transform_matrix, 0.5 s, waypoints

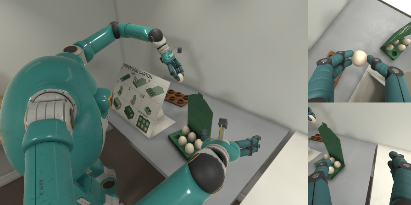R 506 -362 253, 71 60 -37, 68 -72 15, 126, tips 0 -75 145, 12 74 147, -12 74 146. L 550 128 240, 41 -33 -85, -60 -80 2, 29, tips 0 23 146, 12 -21 146, -12 -24 147. Base. Camera 204 -693 644, 20 82 -54, 96 -27 -6
right matrix: 0.176 0.683 0.709 0.506 0.355 -0.716 0.601 -0.362 0.918 0.146 -0.368 0.253; gripper: 0.126; thumb: 0.000 -0.075 0.145; index: 0.012 0.074 0.147; middle: -0.012 0.074 0.146
left matrix: 0.685 -0.605 0.406 0.550 -0.508 -0.796 -0.329 0.128 0.522 0.019 -0.852 0.240; gripper: 0.029; thumb: 0.000 0.023 0.146; index: 0.012 -0.021 0.146; middle: -0.012 -0.024 0.147
base: 0.000 0.000 0.000

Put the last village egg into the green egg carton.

right matrix: 0.174 0.683 0.710 0.506 0.354 -0.716 0.602 -0.362 0.919 0.147 -0.367 0.254; thumb: 0.000 -0.076 0.145; middle: -0.012 0.074 0.147
left matrix: 0.745 -0.504 0.437 0.518 -0.444 -0.864 -0.238 -0.007 0.497 -0.017 -0.867 0.281; gripper: 0.014; thumb: 0.000 0.011 0.142; index: 0.012 -0.014 0.144; middle: -0.012 -0.013 0.144
